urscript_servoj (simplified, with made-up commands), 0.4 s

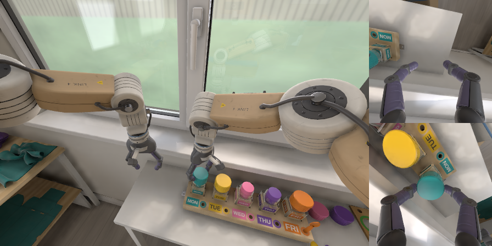R joints 101 -13 -122 59 -64 26 37, 441 -41 145, 0 0 -100, -62 79 0, 52, tips 0 -34 146, 0 34 146. L joints 106 12 -114 83 -71 17 71, 435 158 183, 0 0 -100, 0 100 0, 54, tips 0 35 146, 0 -35 147. Torso joints 523. Base. Camera 107 5 646, 79 4 -61, 5 -100 0
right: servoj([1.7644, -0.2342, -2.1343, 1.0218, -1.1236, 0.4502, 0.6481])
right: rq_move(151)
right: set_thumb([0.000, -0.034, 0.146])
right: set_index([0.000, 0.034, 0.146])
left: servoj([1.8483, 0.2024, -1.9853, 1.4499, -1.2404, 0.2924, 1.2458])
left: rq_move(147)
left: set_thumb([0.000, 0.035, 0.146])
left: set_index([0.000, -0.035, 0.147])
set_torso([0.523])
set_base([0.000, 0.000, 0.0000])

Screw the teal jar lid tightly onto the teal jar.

right: servoj([1.7517, -0.2358, -2.1405, 1.0166, -1.1168, 0.4424, 0.6478])
right: rq_move(181)
right: set_thumb([0.000, -0.022, 0.143])
right: set_index([0.000, 0.017, 0.143])
left: servoj([1.8477, 0.2009, -1.9868, 1.4448, -1.2400, 0.2947, 1.2425])
left: set_index([0.000, -0.035, 0.146])
set_base([0.000, 0.000, -0.0001])
